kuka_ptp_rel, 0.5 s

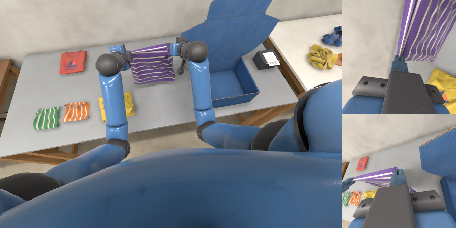R joints -5 17 120 11 -80 8, 644 -128 1106, 80 26 -54, 14 -96 -25, 2. L joints -13 18 119 0 -81 -80, 643 85 1106, 81 -19 -55, -57 -5 -82, 2. Torso joints 692. Base. Camera 88 -12 1594, 39 -8 -92, -20 -98 0

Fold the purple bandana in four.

R: PTP_REL {A1 0.00, A2 -0.04, A3 0.10, A4 -0.05, A5 0.34, A6 -0.27}
R: GRIP(3.7)
L: PTP_REL {A1 0.11, A2 0.02, A3 0.02, A4 0.12, A5 0.46, A6 0.04}
L: GRIP(3.6)
